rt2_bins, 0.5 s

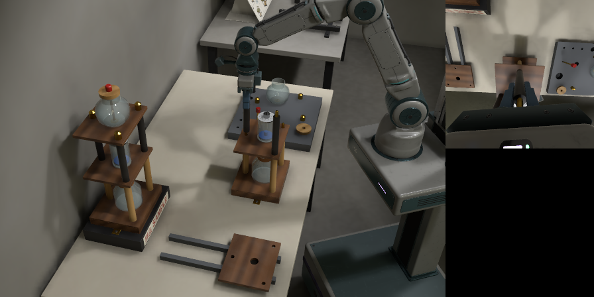R 520 -191 299, 0 0 -100, -38 -92 0, 20. Base. Camera 944 1205 1325, -18 -75 -64, -97 25 -2

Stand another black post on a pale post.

0 128 128 118 128 128 128 231 128 128 128
